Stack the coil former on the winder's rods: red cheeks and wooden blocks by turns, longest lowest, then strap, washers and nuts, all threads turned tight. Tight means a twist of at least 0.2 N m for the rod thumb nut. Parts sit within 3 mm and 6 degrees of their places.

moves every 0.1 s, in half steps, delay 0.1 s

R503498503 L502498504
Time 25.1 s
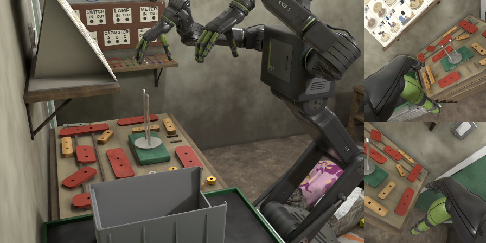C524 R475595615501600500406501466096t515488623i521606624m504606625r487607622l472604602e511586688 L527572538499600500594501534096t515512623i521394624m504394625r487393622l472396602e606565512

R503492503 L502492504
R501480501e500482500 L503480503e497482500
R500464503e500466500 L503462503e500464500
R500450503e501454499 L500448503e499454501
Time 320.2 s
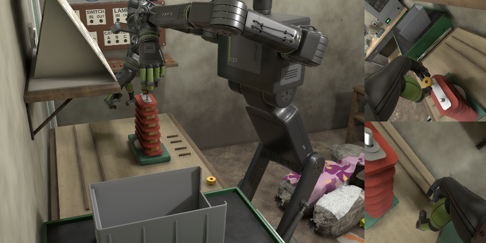C524 R447629576500600500421500439023t517520606i517573607m506544574r490540566l478539559e458557664 L475599542500600500486500599018t514469624i524435625m506437624r490457556l478458551e534543524

hold
Lt501488497i499507498
hold
hold
L503500497500502500500
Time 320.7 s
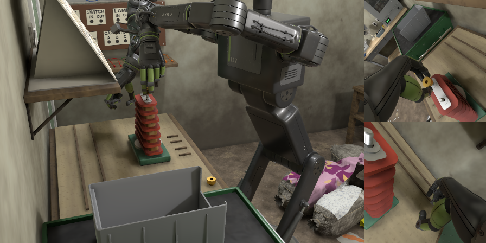C524 R447629576500600500421500439023t517520606i517573607m506544574r490540566l478539559e458557664 L475599542500600500486500599018t514469624i524435625m506437624r490457556l478458551e534543524

L503502497
L504504498
L504508501
L504510501e493516499
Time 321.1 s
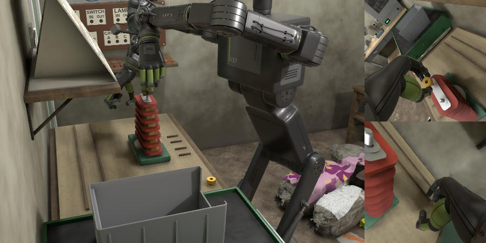C524 R447629576500600500421500439023t517520606i517573607m506544574r490540566l478539559e458557664 L475599542500600500487500599018t514469624i524435625m506437624r490457556l478458551e534543523

L504512501e493522496
L504512498500508500500e497520492
L504506498500544500500
L506500497500586500500
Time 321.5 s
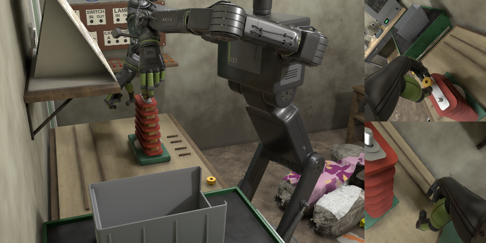C524 R447629576500600500421500439023t517520606i517573607m506544574r490540566l478539559e458558664 L475603542500600500494500600018t514469624i524435624m505437624r490457556l478458551e535546520

R504496498 L504498496501606501500t502486496i499509498m501506498
L504498496501610501500t502485496m501507498e560496422
L504500496500610500500t502482494i498510497
L504500498500610500500t502481494m500507497
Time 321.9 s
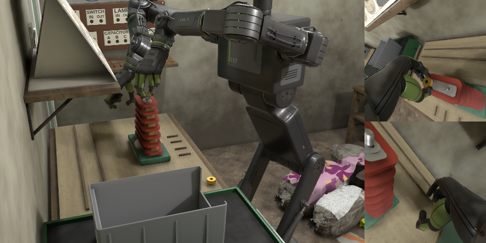C524 R447629576500600500421500438023t517520606i517573607m506544574r490540566l478539559e458557664 L475602541500600500565500576018t515470624i524436625m507438624r490457556l478458551e547546503

L503500500501608501500t501480494i498511497m499508497e563530433
L503500500501604501500
L504500498501598501500
L503500500503592500500
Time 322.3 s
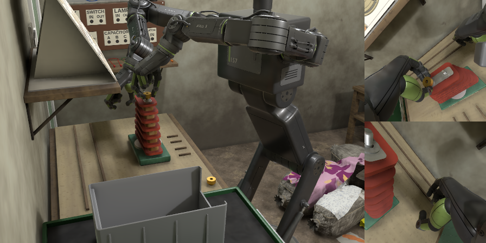C524 R447629575500600500421500439023t517520606i517573607m506544574r490540566l478539559e458557664 L475602541500600500599500517017t515469624i524435625m506438624r490457556l478458551e557550493

L501500499501588499500
L503500500500586500500
L503502500501584501500e485538502
L503502500503588500500
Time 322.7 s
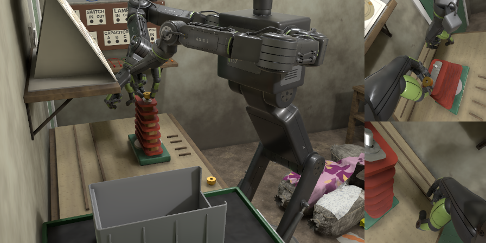C524 R447629576500600500421500439023t517520606i517573607m506544574r490540566l478539559e458557664 L474602541500600499584500446017t515468624i524435625m506437625r490457556l478458551e559562489

L503500500500594500500
L503500500500600500500
L503502500500604500500e427514560
L504500501500608500500
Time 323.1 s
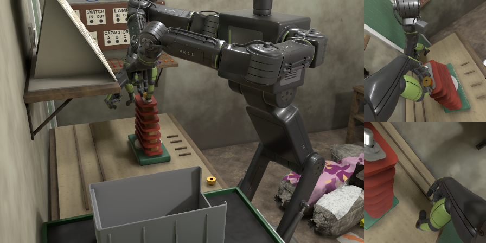C524 R447629576500600500421500439023t517520606i517573607m506544574r490540566l478539559e458557664 L474602541500600500529500404017t515468624i524435625m506437625r490457556l478458551e547568498

L504500501499610499500
L504500501499586499500t502482494i498513496e432482590
L506500500500544500500
L507500498
